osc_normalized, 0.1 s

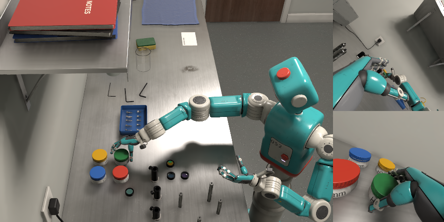R 517 -415 29, 53 3 -84, 41 -89 22, 63, tips 10 -8 81, 14 69 82, 3 70 83, -8 70 80, -19 69 68. L 348 -64 138, -16 -90 41, -98 17 0, 63, tips 10 8 81, 14 -69 82, 3 -70 83, -8 -70 80, -19 -69 68. Camera 1072 306 1114, -54 -49 -69, -68 73 1

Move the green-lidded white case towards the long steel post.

[0.000, 0.000, 0.000, 0.000, 0.000, 0.000, -0.85, 0.000, 0.015, 0.003, 0.000, -0.016, 0.003, 0.000, -0.016, 0.000, 0.000, -0.016, 0.000, 0.000, -0.009, 0.006, 0.000, 0.000, 0.000, 0.000, 0.000, 0.000, -1.00, 0.000, 0.000, 0.000, 0.000, 0.000, 0.000, 0.000, 0.000, 0.000, 0.000, 0.000, 0.000, 0.000, 0.000, 0.000]
